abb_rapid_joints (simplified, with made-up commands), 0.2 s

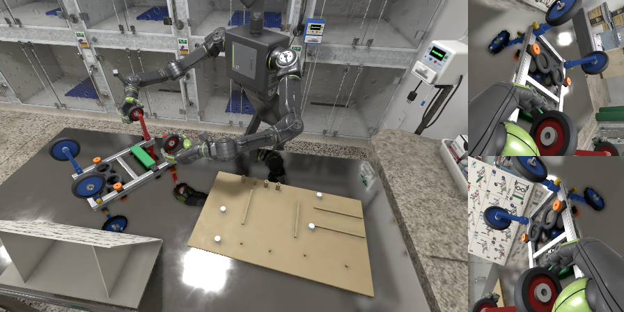R joints 50 33 -34 69 103 -53 56, 641 -133 140, -1 100 -1, 87 1 -50, 63, tips 15 6 125, 24 85 126, 6 84 125, -10 43 56, -22 42 51. L joints 55 40 -46 68 117 -48 51, 640 149 140, -1 -100 -1, -86 1 50, 63, tips 15 -8 124, 24 -86 125, 6 -85 125, -10 -43 56, -22 -42 51. Torso joints 437. Base. Camera 953 799 725, -51 -52 -69, -72 70 1
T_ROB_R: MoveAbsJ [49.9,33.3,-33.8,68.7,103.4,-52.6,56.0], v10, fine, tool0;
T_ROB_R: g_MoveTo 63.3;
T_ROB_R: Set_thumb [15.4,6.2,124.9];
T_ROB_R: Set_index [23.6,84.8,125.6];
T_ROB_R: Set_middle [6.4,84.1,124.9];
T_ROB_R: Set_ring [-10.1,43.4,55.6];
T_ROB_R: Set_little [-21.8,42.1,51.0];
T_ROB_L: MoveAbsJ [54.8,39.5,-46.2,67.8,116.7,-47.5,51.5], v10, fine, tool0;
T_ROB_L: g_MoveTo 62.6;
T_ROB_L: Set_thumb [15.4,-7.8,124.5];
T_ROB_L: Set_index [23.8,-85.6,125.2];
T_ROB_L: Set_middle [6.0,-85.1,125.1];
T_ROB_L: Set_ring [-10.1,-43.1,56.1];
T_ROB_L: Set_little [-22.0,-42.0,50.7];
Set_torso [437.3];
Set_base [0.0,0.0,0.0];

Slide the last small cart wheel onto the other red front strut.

T_ROB_R: MoveAbsJ [49.6,33.1,-33.9,69.6,102.3,-51.7,57.2], v30, fine, tool0;
T_ROB_R: g_MoveTo 48.3;
T_ROB_R: Set_thumb [15.5,25.1,123.9];
T_ROB_R: Set_index [22.6,77.3,124.9];
T_ROB_R: Set_middle [6.3,72.7,123.1];
T_ROB_R: Set_ring [-10.2,43.7,55.3];
T_ROB_R: Set_little [-21.4,42.1,51.0];
T_ROB_L: MoveAbsJ [54.8,39.2,-46.5,68.3,116.3,-46.9,52.0], v30, fine, tool0;
T_ROB_L: g_MoveTo 47.6;
T_ROB_L: Set_thumb [16.6,-30.8,122.4];
T_ROB_L: Set_index [22.8,-74.2,124.4];
T_ROB_L: Set_middle [6.0,-73.7,123.4];
T_ROB_L: Set_ring [-10.2,-43.4,56.0];
T_ROB_L: Set_little [-21.7,-42.0,50.6];
Set_base [0.1,0.1,0.0];
